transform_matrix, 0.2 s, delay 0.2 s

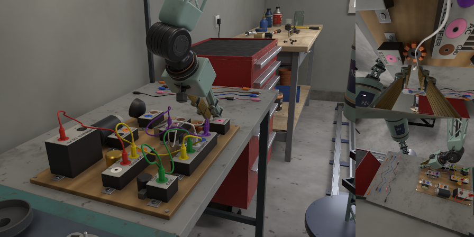R 716 59 35, -46 -45 -77, 70 -71 0, 26. Base. Camera 1008 1030 397, -17 -92 -34, -98 20 -5
matrix: 0.549 0.700 -0.457 0.716 0.537 -0.715 -0.448 0.059 -0.640 0.001 -0.768 0.035; gripper: 0.026
base: 0.000 0.000 0.000

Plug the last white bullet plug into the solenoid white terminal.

matrix: 0.550 0.700 -0.455 0.716 0.538 -0.714 -0.448 0.059 -0.639 0.001 -0.770 0.035; gripper: 0.000
